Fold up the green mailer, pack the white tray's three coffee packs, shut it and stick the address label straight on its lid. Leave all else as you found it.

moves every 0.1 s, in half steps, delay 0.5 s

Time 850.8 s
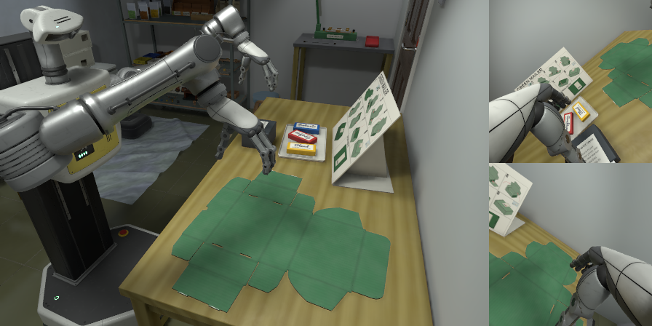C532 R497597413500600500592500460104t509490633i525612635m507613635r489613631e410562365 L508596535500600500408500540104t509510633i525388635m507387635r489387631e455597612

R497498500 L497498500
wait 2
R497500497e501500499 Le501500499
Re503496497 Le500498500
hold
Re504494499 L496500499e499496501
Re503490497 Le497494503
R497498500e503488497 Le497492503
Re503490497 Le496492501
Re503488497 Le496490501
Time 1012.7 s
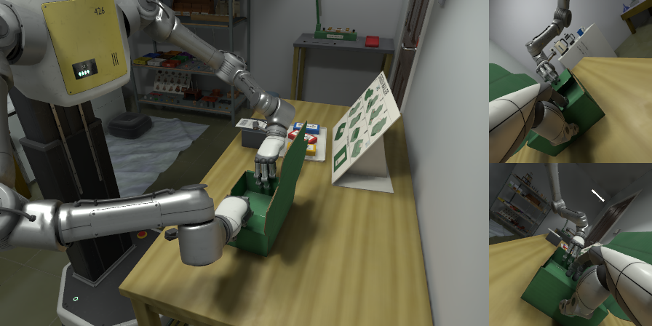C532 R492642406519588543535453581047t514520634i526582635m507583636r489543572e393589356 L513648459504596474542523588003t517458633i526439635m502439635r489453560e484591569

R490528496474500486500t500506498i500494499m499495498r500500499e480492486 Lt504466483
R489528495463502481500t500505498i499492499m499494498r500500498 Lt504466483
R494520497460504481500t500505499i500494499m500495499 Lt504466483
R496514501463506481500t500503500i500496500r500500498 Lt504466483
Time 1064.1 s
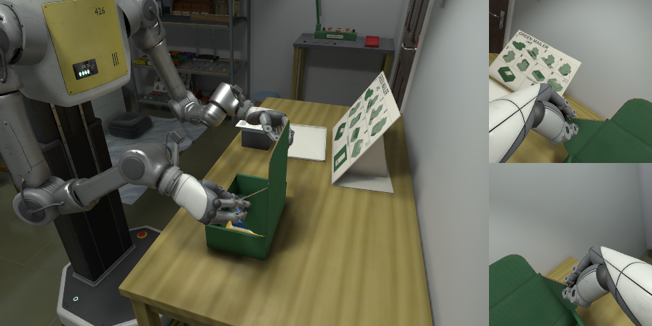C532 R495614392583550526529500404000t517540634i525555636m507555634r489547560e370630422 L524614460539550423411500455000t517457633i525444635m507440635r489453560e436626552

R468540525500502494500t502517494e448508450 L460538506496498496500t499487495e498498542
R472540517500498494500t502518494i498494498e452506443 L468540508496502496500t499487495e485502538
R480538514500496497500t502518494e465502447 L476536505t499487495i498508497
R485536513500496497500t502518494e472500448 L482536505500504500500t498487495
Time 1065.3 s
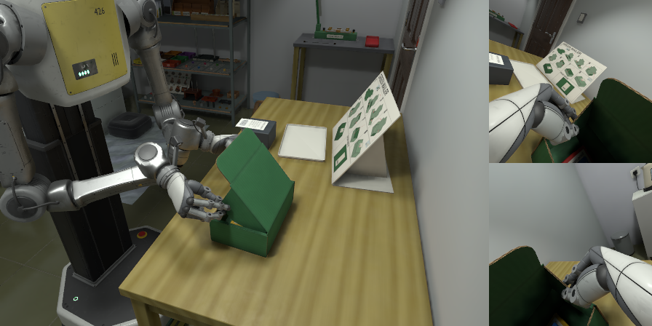C532 R483631407591540497497500400000t517539635i526556636m506554633r489547560e355630422 L505631458565540436430500429001t517459634i526440636m507443634r489453560e423629550

Rt501511497i498495498 Lt498488496m499501500
Rt500503500i500499500m500499500 Lt498488496i497510497
Rt500499500i500501500m500501500 Lt498488496
Lt498488496
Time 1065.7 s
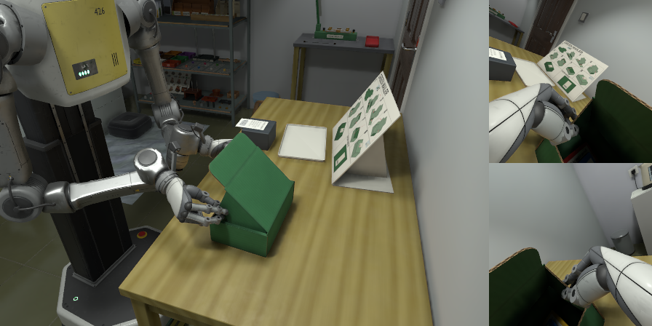C532 R482633407592540497497499400000t517539635i526556636m506554633r489547560e354630422 L504633458565540435430500429001t517459634i527439636m507443634r489453560e422629550

Rt500500499i500501500m500502500 Lt498488496
Rt500500499i500504501m500502500 Lt498488496
Rt500498499i501508501m500504500 Lt498488496
Rt499495499i501512499m500509501r500498504 Lt498488496i497511496
Rt499492500i500516498m500512502r500499505 Lt498489496i497512495
Rt499496500i499515496r500499506 Lt498489496
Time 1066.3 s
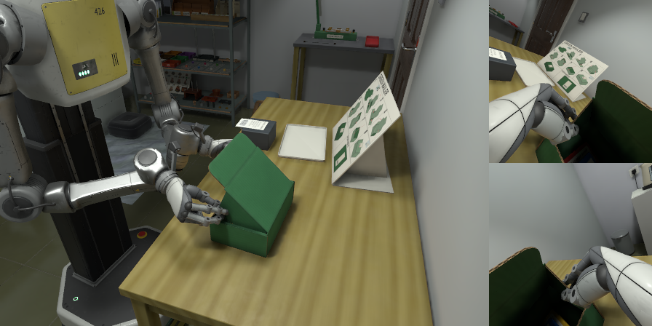C532 R482633408591540497497499400003t516536635i526556636m506555633r489547560e354630422 L504633458565540435429500429001t517459634i527439636m506443634r489453560e422629550

Rt500499500i499513497m501505501r500499506 Lt498489496
Rt500502500i499500500m501503501r500499505 Lt498488495m501500500
R490498502i500493501m501501500r500499504 Lt498488495
R463498506 Lt498488495
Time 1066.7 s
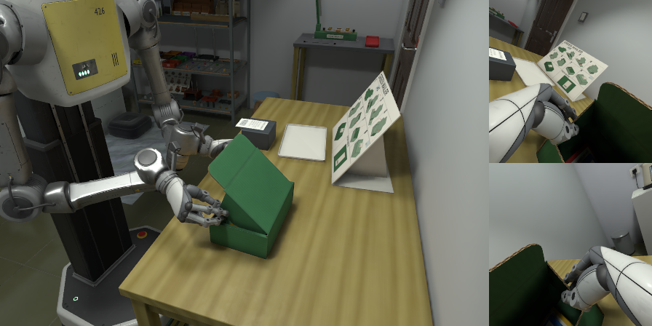C532 R482633408591541498498499400015t516533634i527565637m506562634r489545562e354630422 L504633458565540435429500429000t517458634i526441636m506443635r489453560e422629550

R439496500i500495501 Lt498488496
R432486467500498500500e435488473 Lt498488496
R444478437496494504500i500499500e444484440 Lt498488496
R472472431485482519500e473480410 Lt498487495
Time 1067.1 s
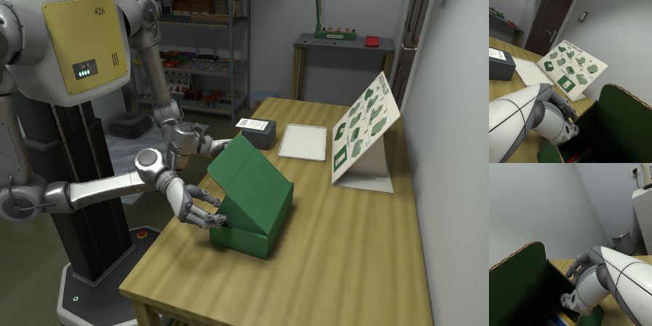C532 R482633408591541498498499400026t515531634i525577635m507570635r489544570e353630422 L504633458564541435429500429000t517459634i526441636m507443634r489453560e422629550

R499468441475470532500e504474387 L500500500t498488495
R518468459472466537500e528468379 Lt498488496
R524472473472466537500e546464380 Lt498488496
R528474480471464539500e556458385 Lt498487496m500499501
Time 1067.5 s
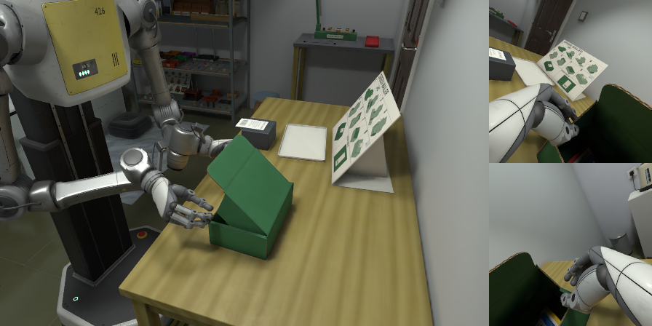C532 R470631404591542499499499400022t515531634i525570636m507569635r489544571e340628416 L504633458564541435429500429000t517459634i526442635m507443634r489453560e422629550

R529474481471464539500e562448390 Lt498487496
R531472483471464539500e568440396 Lt498487495
R531474485472464537500e571434404 Lt498488495
R532476487472462537500e572430411 Lt498488495m500501499
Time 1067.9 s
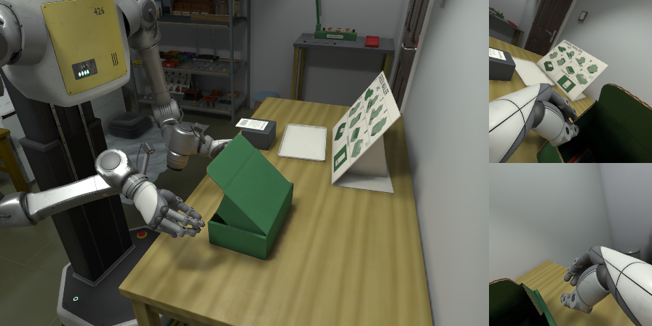C532 R470626392578562509523484404022t515531634i525570635m507569635r489544571e345621390 L504633458564541435429500429000t517459634i526442635m507443634r489453560e422629550

R532476490472460534500e574426424 Lt498488496
R534478497474460533500e572424434 Lt498488496
R537478502476458533500 Lt498488496
R540480511479454530500 Lt498487495
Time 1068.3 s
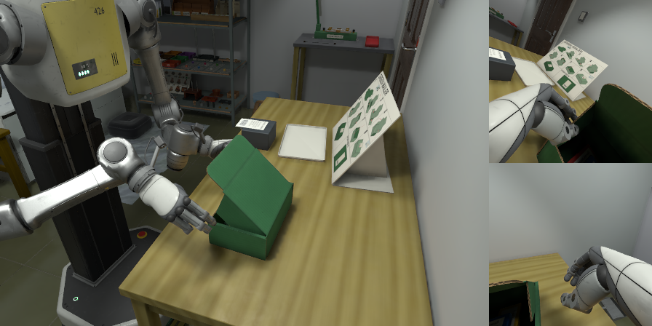C532 R476621388554583511554476419022t515531634i525570635m507569635r489544571e359608368 L504633458564541435429500429001t517459634i526442635m507442635r489453560e422629550

R541484523483450526500 Lt498487495m500500501
R543488539489446520500 Lt497487496
R546492553496444516500 Lt497488496
R549496564502444513500 Lt497488495
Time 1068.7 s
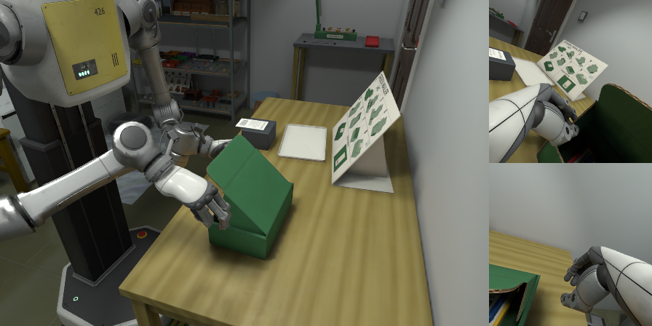C532 R483618386528596504581479445022t515531634i525570635m507569635r489544571e375592353 L504633458564541435429500429001t517459634i526442635m507443634r489453560e422629550

R551498568506442511500 Lt497488495m500501499
R551498571507442510500 Lt497488495
R552498573507442510500 Lt497487496
R551498574507442510500 Lt497487496m499500500
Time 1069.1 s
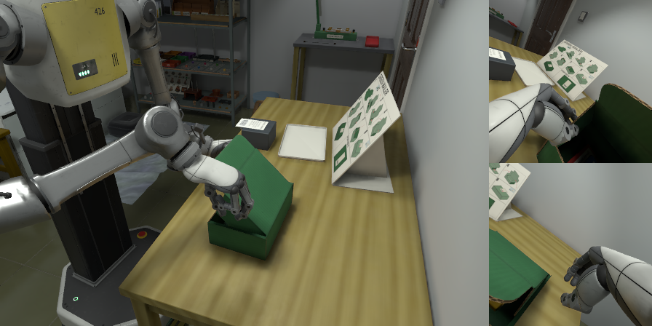C532 R492615392509600499598491482022t515531634i525570635m507569635r489544571e390579349 L504633458564541435429500429001t517459634i526442635m507442635r489453560e422629550

R548500574509444508500 Lt497487496
R542506574509446508500 Lt497488495
R528516569506452508500 Lt497488495
R498530551504470504500 Lt498488496i498509497m500505497
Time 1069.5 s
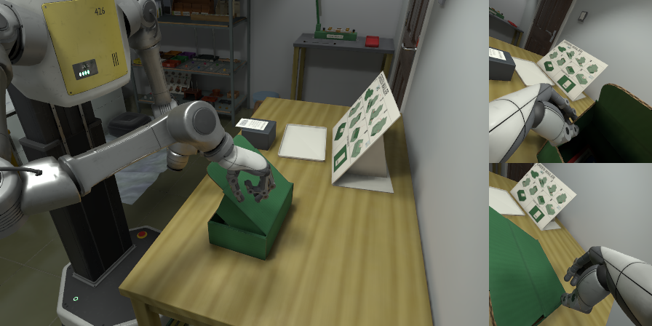C532 R502615406498600503597501526022t515531634i525570635m507569635r489544571e407570351 L504633458564541435429500429001t517459633i526442635m507443635r489453560e422629550

R479534530503488500500 Lt498488496
R480520512 Lt497488496m500503498
Lt498487496m500502499
Lt498487495
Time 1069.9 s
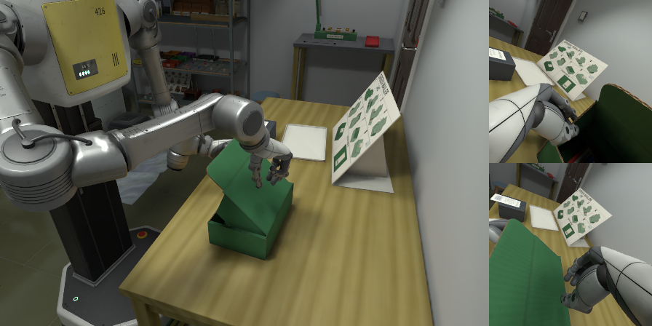C532 R512617422489599505577505564022t515531634i525570635m507569635r489544571e424564360 L504633458564541435429500429001t517459634i526442635m506443635r489453560e422629550

Lt498487495
Lt498492498i498506498m500501500
Lt500498500i500501500
Lt500501500i500499500m500499500
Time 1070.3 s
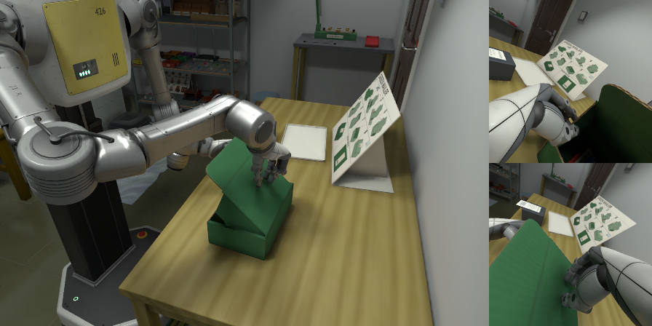C532 R510622427487599506570505571022t515532634i525570635m507569635r489544571e424567361 L504633458564541435429500429000t517459634i527442636m507444634r489453560e422629551

hold
Li500499500m500499500
Lt500501500i500499500m500498500
Lt499504500i500496500m500496500
Lt499508500i500489500m500491501r500502504
Lt499506500i499491499m500491501r500503507
Lt500503500i499495500r500503507
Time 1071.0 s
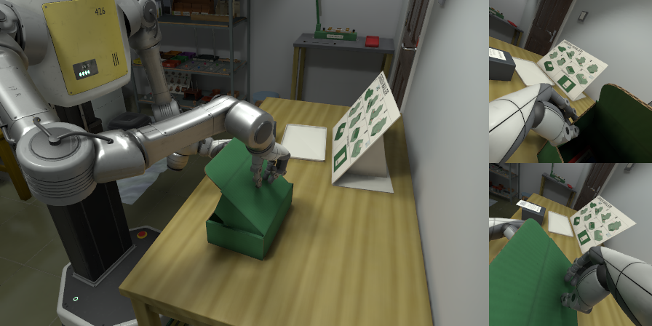C532 R510622427487599506571505571022t515532634i525570635m507569635r489544571e424567362 L504633458564541435429500430003t517461634i527441636m507443634r489453560e422629551

Lt500499500m500497500r500501506
Lt500499500
L492498506r500500503
L472498520
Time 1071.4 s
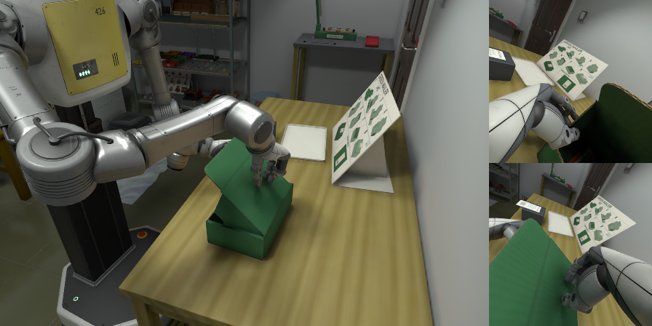C532 R510622427487599506571505571022t515532634i525570635m507569635r489544571e424567361 L504633458564541435429500430018t516468634i526432635m507435635r489455564e422629551

L461496540
L476488565e480488561
R494502503 L494482575506504497500e497482575
R486512500497500497500 L500478564523514494500e517476575
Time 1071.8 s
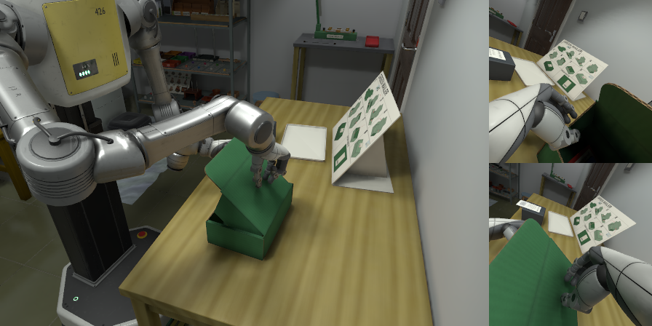C532 R510622427487599506571505571022t515532634i525570635m507569635r489544571e424567361 L504633458564541435429500430020t516467634i526431636m507432635r489456571e421629551

R475524498497502494500 L496478541535522492500e531474566
R470528496497502492500t500499501 L489480517542526491500e539476549
R472530498497502492500 L482484502547528489500e544480535
R475532500497500492500 L479484493548528488500e546484525
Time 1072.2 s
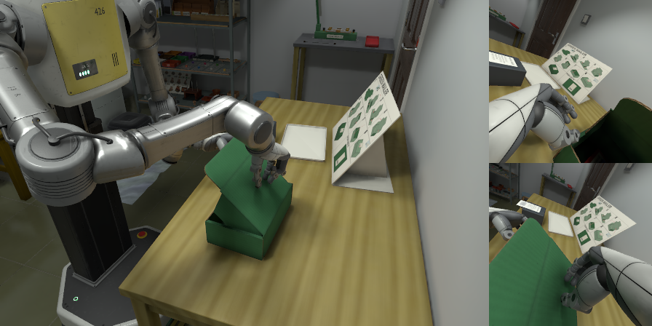C532 R509622427487599506571505571022t515532634i525570635m507569635r489544571e424567361 L499631471564542435428502431020t516467634i526431636m507432635r489457571e417626564

R477534503496500490500 L479486490547528489500e546484516
R482536505496500490500 L479488488545528491500e548484511
R485532504497500492500t500499500 L476488485547530492500e550486506
R490516504 L476488482547530492500e551488496
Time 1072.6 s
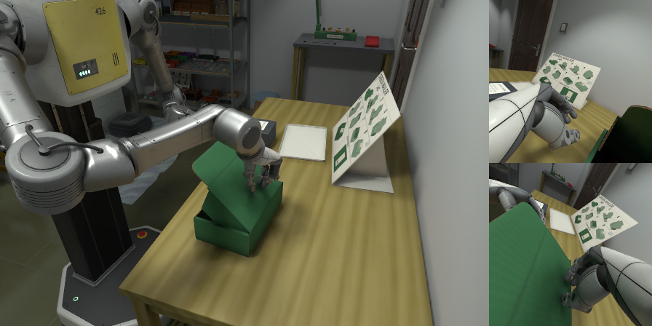C532 R504628427492600503572504570021t515532635i525570635m507569635r489544571e418571359 L496627476555558439417526450020t516467634i526431636m507432635r489457571e424621576

R496504501 L474490481547530492500e552490489
L471492475545530494500e552494478
Rt500501499 L468494467545528496500e552502458
L462498450545528502500e547512429
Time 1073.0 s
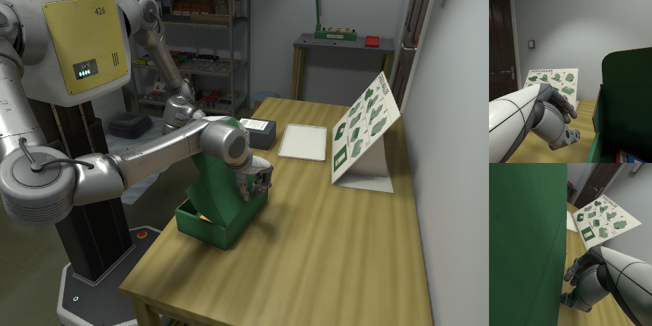C532 R501635427499600500571501570022t515531635i525570635m507569635r489544571e413577359 L491626474548574452412545482020t516467634i526431636m507432635r489457571e434618579

L456502433541524509500e538520400
L455510417530516518500i500501499e519528379
L456516407519506524500e501528370
R497498500 L456518405515502525500e491522369
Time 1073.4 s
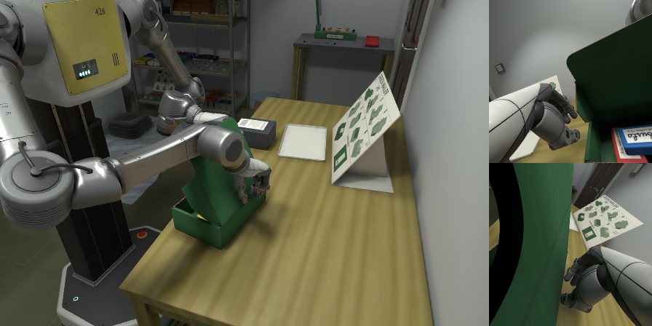C532 R501636428499600500571501570022t515531635i525570635m507569635r489544571e413578359 L485625469543585470415549518020t516467634i526431636m507432635r489457571e445617574

L460516417510502524500e487512390
L477508452506500514500
L493500487501500504500
Li500499501
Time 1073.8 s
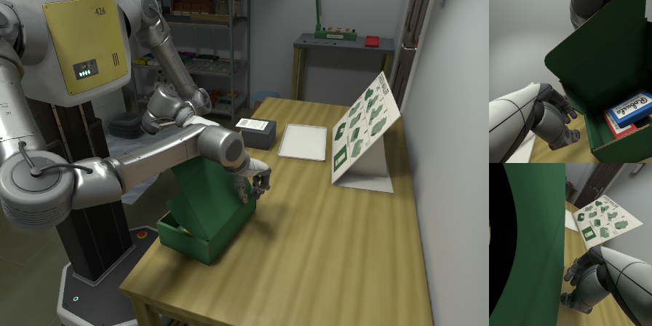C532 R501636427499600500571501570022t515532634i525570635m507569635r489544571e413578359 L476628453530595487413532538019t516467634i525432635m507432635r489457571e449623549

hold
L500498503
hold
L490498519500502500500
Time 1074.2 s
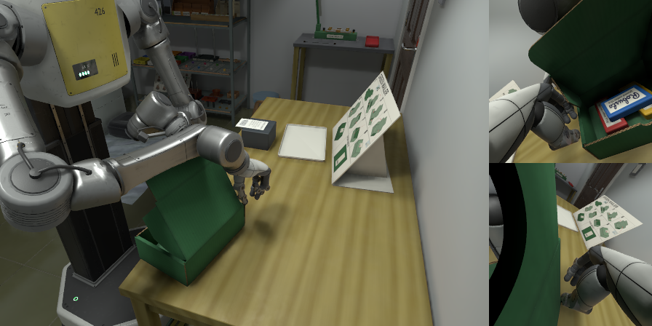C532 R501636427499600500571500570022t515532634i525570635m507569635r489544571e412578359 L470630441519598492411520540019t516467634i526432635m507432635r489457571e447624534

L477498539500506500500
L455500535500510500500
L434498517500514500500e483504517
L436496483501514501500e487504482
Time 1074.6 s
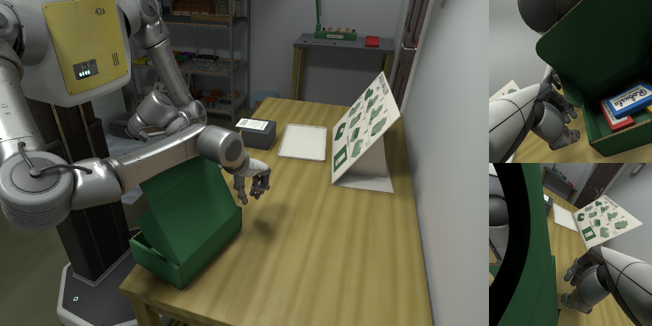C532 R501636427499600500572501570022t515532634i525570635m507569635r489544571e412578359 L470630441519598492411520540020t516467634i526431636m507432635r489457571e447624534

L448498450503512506500e489504445
L459500430503510506500e492502428
L466502426503510506500e493498427
L478510434503508506500e495496439
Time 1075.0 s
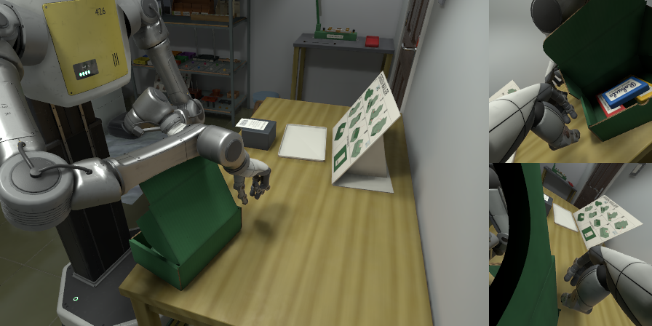C532 R501636428499600500572501570022t515532634i525570635m507569635r489544571e412578359 L461630447518598490414521546020t516467634i526431636m507432635r489457571e444625541

L493520446503504506500e499496458
L501518467
L501508487
hold
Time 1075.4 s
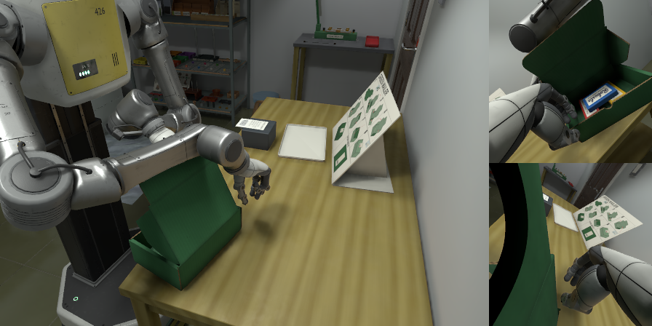C532 R501636427499600500572501570022t515532634i525570635m507569635r489544571e412578359 L451630433514599491417517554020t516467634i526431636m507432635r489457571e441626527

hold
hold
hold
L499516501500502500500
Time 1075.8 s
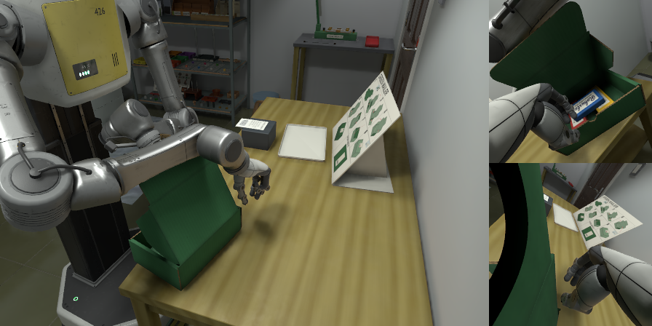C532 R501636427499600500572501570022t515532634i525570635m507569635r489544571e412578359 L450634425512599493418513556020t516467634i526431636m507432635r489457571e441625520

L499532501
L500540503
L500536503
L499520501
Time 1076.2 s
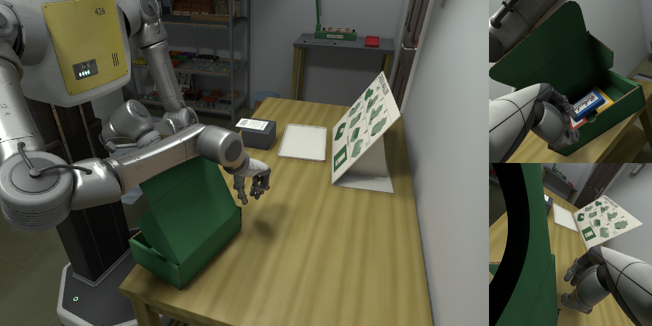C532 R501636427499600500572501570022t515532634i525570635m507569635r489544571e412578359 L450634425512599493418514556020t516467634i526431636m507432635r489457571e441625521

L499506501
hold
hold
hold
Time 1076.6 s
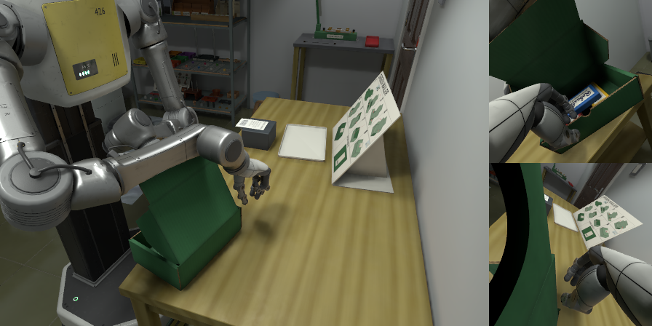C532 R501636427499600500572501570022t515532634i525570635m507569635r489544571e412578359 L451642425511599493418513556020t516467634i526431636m507432635r489457571e440626524

hold
hold
L500496503
hold
L499498501
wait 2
Lt500497501i500505500m500502501
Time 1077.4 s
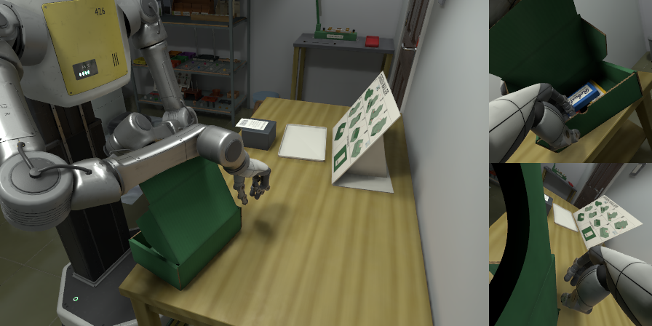C532 R501636427499600500572501570022t515532634i525570635m507569635r489544571e412578359 L450643425511599493418514556020t516467634i526431636m507432635r489457571e440626525

Lt501496501i500506500m500504501
Lt501495500i500507499m500505500
Lt501494500i500507500m500506500
Lt501494500i500506500m500505500
Lt501495500i500504500m500505500
Lt501494500i500500499m500506500
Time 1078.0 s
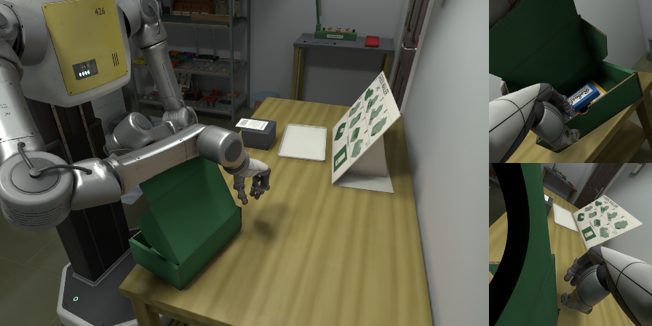C532 R501636427499600500572501570022t515532634i525570635m507569635r489544571e412578359 L451643425511599493418514556016t516466635i526434636m507433635r489457571e439626525

Lt501494498i499504499m500502499
Lt502484494i498510497m499506496r500500497
Lt503475488i497515494m499511493
Lt503473487i496515493m499512493r500500497
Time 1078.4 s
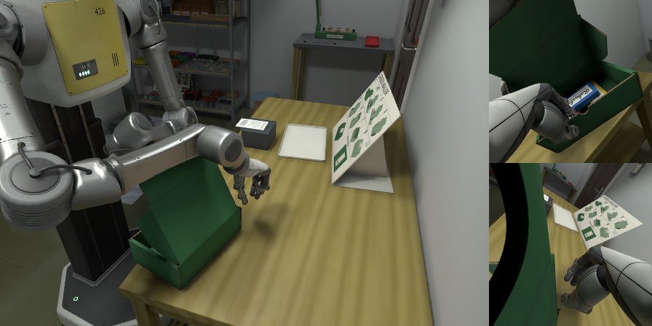C532 R501636427499600500572501570022t515532634i525570635m507569635r489544571e412578359 L451642425511599493418514556002t517459635i526441636m507440636r489457571e439626525

Lt503472487i495515493m499512493r500500497
Lt503472488m499512494r500500497
Lt503473488r500500497
Lt503473488r500499497
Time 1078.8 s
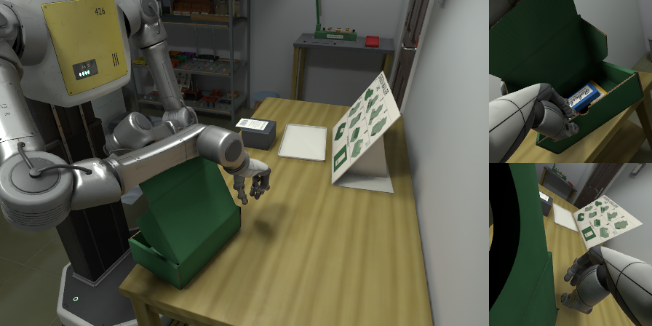C532 R501636427499600500572501570022t515532634i525570635m507569635r489544571e412578359 L450643425511599493418514556000t517457635i526443636m506442635r489456570e439626525

Lt502473488r500499497
R504494499 Lt502473488r500499497
R515486490 Lt502473488
R524474481 Lt502473488r500499498
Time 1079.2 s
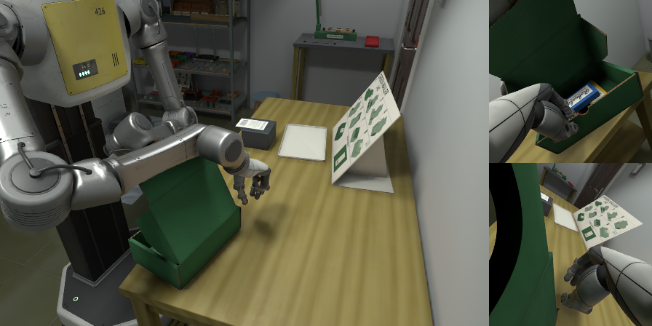C532 R501636427499600500572501570022t515532634i525570635m507569635r489544571e412578359 L450643425511599493418514556000t517456634i524443635m506443635r489456565e439626525

R529462475 Lt502473488
R531446468 Lt502473488r500498499
R528434463 Lt502473488
R526426461 Lt501473488
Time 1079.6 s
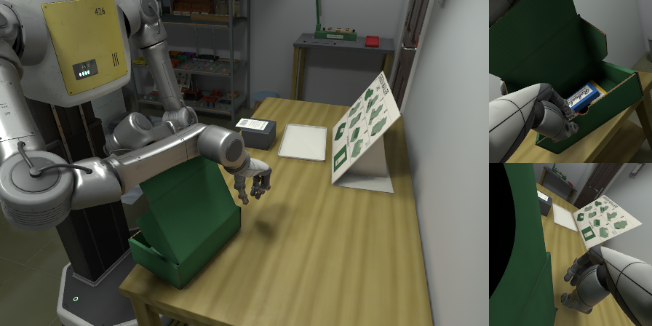C532 R502634426499600500571501570022t515532634i525570635m507569635r489544571e413577359 L450643425511599493419514556000t517456634i524443635m506443635r489455562e440626525

R526422461 Lt501473488i498515494
R519440471e513454490 Lt501473488
R508470489 Lt501473488
Lt501473488
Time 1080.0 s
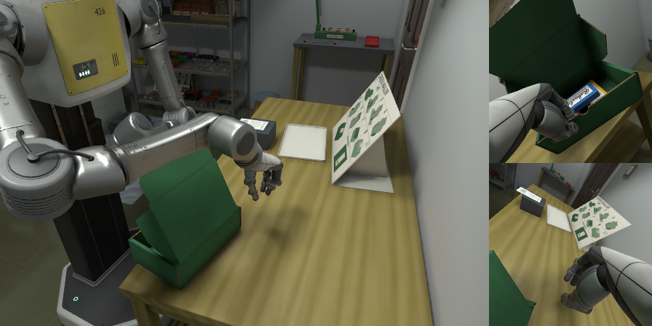C532 R509624419499600500571501570022t515532634i525570635m507569635r489544571e417568356 L451643425511599493419514556000t517456634i524443635m506443635r489453560e440626525

Lt501473488
Lt501473488
Lt501473488
Lt501473488
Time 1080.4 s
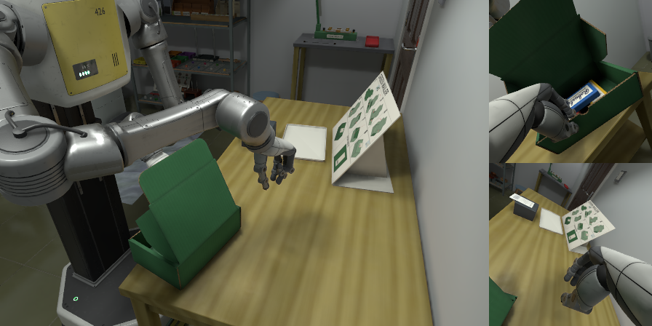C532 R513612413499600500571500570022t515532634i525570635m507569635r489544571e419559354 L451643425511599493418514556000t517456634i526443636m506443635r489453560e439626525

R501498504 Lt501473488
Lt501473488
R499498504 Lt501473488
Lt501473488
Lt500473488
L500498503t500473488
R503492508499496499500 L507498507t500473488
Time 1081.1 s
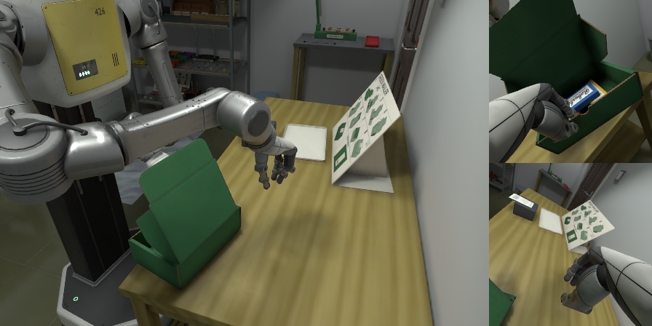C532 R514612413499600500572500570022t515532634i525570635m507569635r489544571e419559354 L451643425511599493418514556000t517456634i526443636m506443635r489453560e439626525

R507486518499490499500 L516498512500498500500t500473488
R509484522500488500500 L529498517500496500500t500473488e520494514
R509484522500488500500 L540498522500494500500t500473488e526494519
R507484521500490500500 L549498528500494500500t500473488
R507484521500490500500 L556498532499492499500t500473487
